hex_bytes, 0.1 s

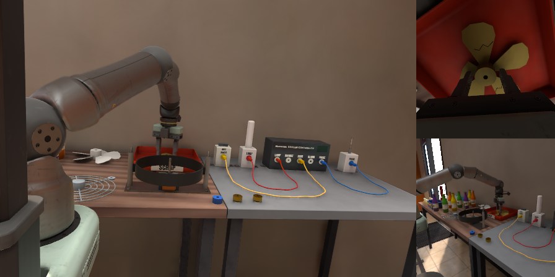R -142 294 1130, 0 100 0, 98 0 -21, 56. Base. Camera 1130, 2 18 98, 100 -9 0

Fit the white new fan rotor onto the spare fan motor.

7F07D677A8037FD7F67DA800800800
